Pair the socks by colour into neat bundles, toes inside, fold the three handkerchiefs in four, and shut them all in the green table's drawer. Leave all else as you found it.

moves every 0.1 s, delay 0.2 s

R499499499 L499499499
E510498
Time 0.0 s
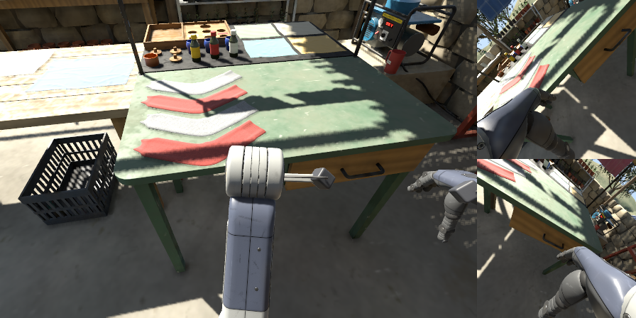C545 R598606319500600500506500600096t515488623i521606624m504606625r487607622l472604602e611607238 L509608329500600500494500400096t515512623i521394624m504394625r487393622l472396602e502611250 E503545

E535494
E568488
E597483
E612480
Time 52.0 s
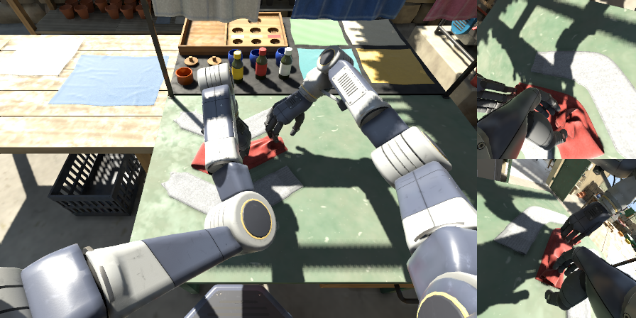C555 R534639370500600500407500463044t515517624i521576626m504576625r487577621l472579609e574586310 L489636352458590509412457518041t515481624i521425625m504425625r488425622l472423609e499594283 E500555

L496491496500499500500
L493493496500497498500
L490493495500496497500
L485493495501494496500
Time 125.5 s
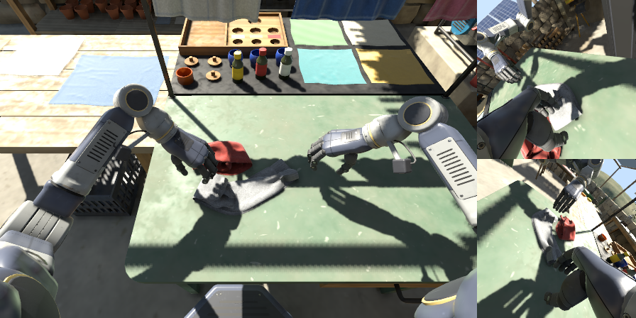C555 R558632336500600500403500526050t515514625i521579625m504579625r488580622l472582609e612598263 L470635332500600500406501534045t515483624i521423625m504424625r487423622l472421610e406607284 E500555

L501503496499500496500
L501505495498500495500
L502507496498500495500
L502508496498500495500
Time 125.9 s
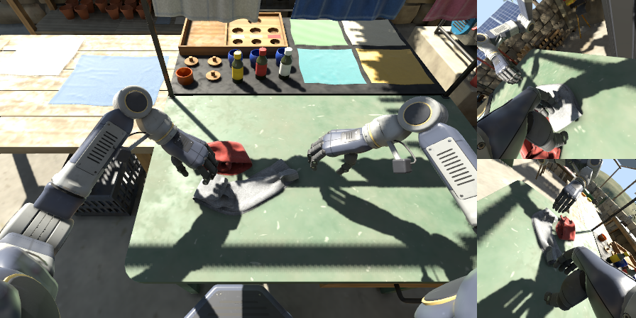C555 R558632336500600500403500526050t515514625i521579625m504579625r488580622l472582609e612598263 L470636331504600498406504534045t515483624i521423625m504424625r487423622l472421610e406609282 E500555

L501509496499500496500
L500510496499500497500
L500511497e500502496
L500511498
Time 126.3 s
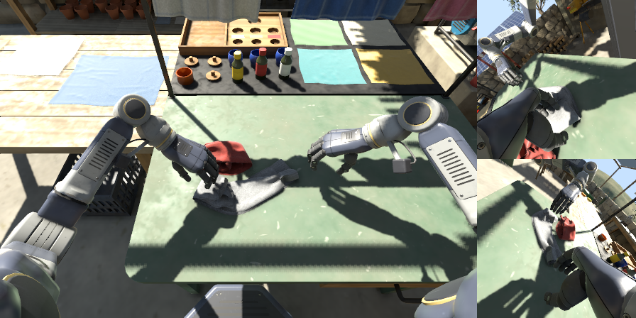C555 R558632336500600500403500526050t515514625i521579625m504579625r488580622l472582609e612598263 L471640329511599496407512534045t515483624i521423625m504424625r487423622l472421610e408612279 E500555

L500511499
L500510499
L500507499
L500504499
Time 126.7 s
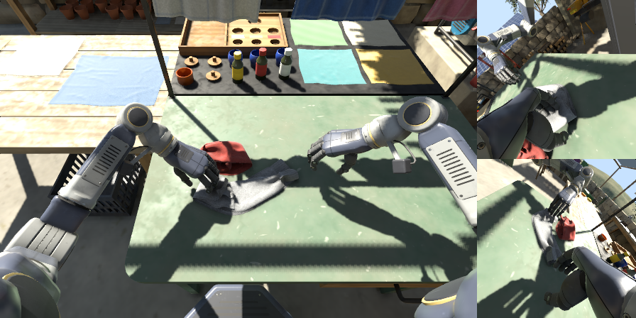C555 R558633336500600500403500526050t515514625i521579625m504579625r488580622l472582609e612598263 L471644329512599495407513534045t515483624i521423625m504424625r487423622l472421610e408613278 E500555

hold
Lm501499500
hold
Lt500495500i500503500m500503500r500504500l500503500
Li500504500m500504500r500505500l500504500
L502501498i500504500r500505500
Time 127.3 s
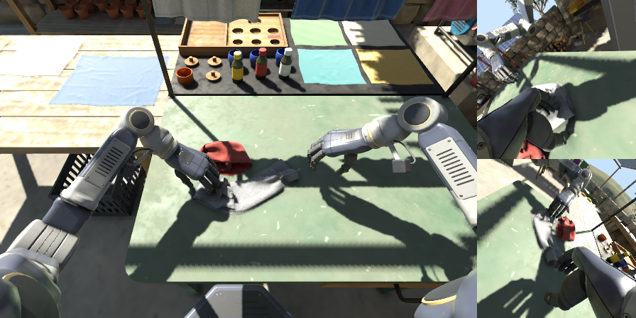C555 R558633336500600500403500526050t515514625i521579625m504579625r488580622l472582609e612598263 L471646329512599496407512534045t515483624i521424625m504423625r487423622l472421610e408614278 E500555

Lt500496500i500504500m500504500r500505500l500504500
L502501498t500496500i500504500m500504500r500505500l500504500
L502501498i500504500r500505500l500504500
L502501498t500496500i500504500m500504501r500505500l500505500
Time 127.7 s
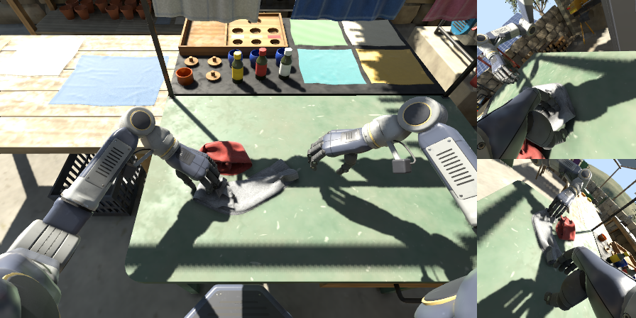C555 R558633336500600500403500526050t515514625i521579625m504579625r488580622l472582609e612598263 L472646329512599495407513534034t515478624i521429625m504429625r487430622l472427610e408614277 E500555

L502501499t500496500i500504500m500503501r500505500l500505500
L502501499t500496500i500504500m500504501r500505500l500506500
L501501498t500496500i500504500m500504500r500505500l501506500
L501501498t500496500i500504500m500504500r500505500l501506500
